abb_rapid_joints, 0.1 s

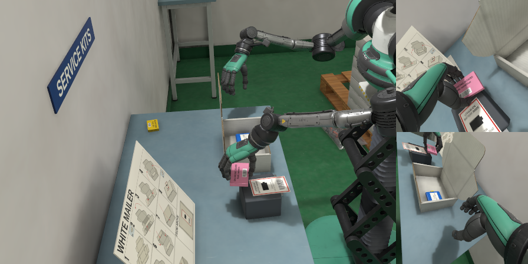R joints 24 39 -9 95 72 -79 -29, 498 -241 994, -5 18 -98, 70 71 9, 60, tips 15 9 125, 21 84 125, 4 85 125, -13 85 121, -28 86 109. L joints 100 59 -119 102 58 -39 53, 535 243 965, 0 0 -100, -99 16 0, 50, tips 15 -12 124, 21 -78 125, 4 -77 125, -13 -77 122, -28 -74 109. Torso joints 354. Base. Camera 600 1315 1830, 4 -83 -55, -100 0 -7
T_ROB_R: MoveAbsJ [24.3,38.8,-8.6,95.4,72.4,-79.1,-28.7], vmax, fine, tool0;
T_ROB_R: g_MoveTo 59.9;
T_ROB_R: Set_thumb [15.1,9.5,124.7];
T_ROB_R: Set_index [20.8,84.2,125.5];
T_ROB_R: Set_middle [4.4,84.6,125.2];
T_ROB_R: Set_ring [-12.6,84.8,121.4];
T_ROB_R: Set_little [-27.8,86.5,109.4];
T_ROB_L: MoveAbsJ [99.8,58.8,-119.4,102.3,57.9,-39.2,53.2], vmax, fine, tool0;
T_ROB_L: g_MoveTo 50.1;
T_ROB_L: Set_thumb [15.1,-12.4,124.4];
T_ROB_L: Set_index [20.8,-77.5,125.2];
T_ROB_L: Set_middle [3.5,-77.4,125.2];
T_ROB_L: Set_ring [-12.8,-77.1,121.9];
T_ROB_L: Set_little [-27.7,-73.6,109.0];
Set_torso [354.0];
Set_base [0.0,0.0,0.0];

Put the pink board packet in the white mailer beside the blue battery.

T_ROB_R: MoveAbsJ [24.4,38.8,-8.6,95.2,72.4,-79.1,-28.9], vmax, fine, tool0;
T_ROB_R: g_MoveTo 60.4;
T_ROB_R: Set_thumb [15.2,9.2,124.7];
T_ROB_R: Set_index [20.8,84.0,125.5];
T_ROB_R: Set_middle [4.4,84.8,125.2];
T_ROB_R: Set_ring [-12.6,84.6,121.4];
T_ROB_L: MoveAbsJ [101.0,64.4,-118.6,112.2,53.4,-45.1,58.7], vmax, fine, tool0;
T_ROB_L: g_MoveTo 35.1;
T_ROB_L: Set_thumb [14.6,-25.5,123.2];
T_ROB_L: Set_index [20.4,-71.1,124.6];
T_ROB_L: Set_middle [3.7,-73.7,124.4];
T_ROB_L: Set_ring [-12.5,-74.8,121.2];
T_ROB_L: Set_little [-27.6,-73.8,109.0];
Set_base [0.0,0.1,0.0];
